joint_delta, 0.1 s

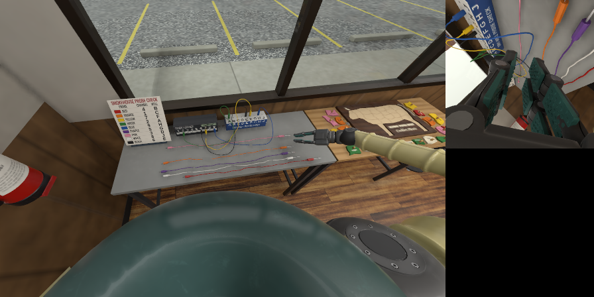R joints 53 89 96 103 -21 -37 45, 619 -499 148, 45 73 -52, -85 17 -50, 20. Torso joints 809. Base. Head -6 55. Camera 122 -9 827, 57 -6 -82, -10 -99 0

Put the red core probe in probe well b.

R525520508520263471668500 B500500500 E499500
